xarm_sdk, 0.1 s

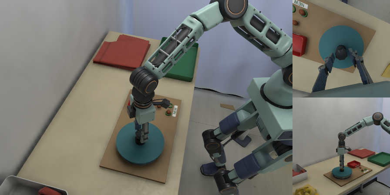R 599 76 124, 0 0 -100, -28 96 0, 53. Base. Camera 664 577 900, -10 -65 -75, -99 10 5
arm.set_servo_cartesian([598.6, 76.4, 123.8, -180.0, 0.1, -163.7])
arm.set_gripper_position(328)
base.move(0.0, 0.0, 0.0)

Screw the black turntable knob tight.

arm.set_servo_cartesian([598.6, 76.5, 123.8, -180.0, 0.1, -163.6])
arm.set_gripper_position(174)
base.move(-0.1, -0.1, 0.0)
